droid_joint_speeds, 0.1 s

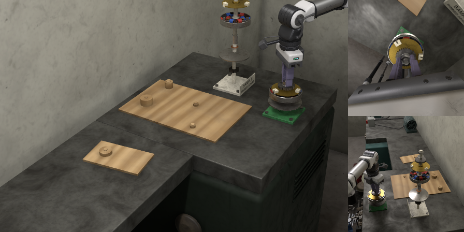R joints 94 108 -78 135 -69 86 19, 538 -130 985, -1 -1 -100, 37 -93 0, 21. Torso joints 623. Base. Camera 605 1522 1856, 16 -84 -52, -99 -17 -3

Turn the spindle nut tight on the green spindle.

[-0.01, -0.01, -0.04, -0.01, -0.02, -0.03, 1.96, 0.83, 0.012, 0.000, 0.000, 0.00]
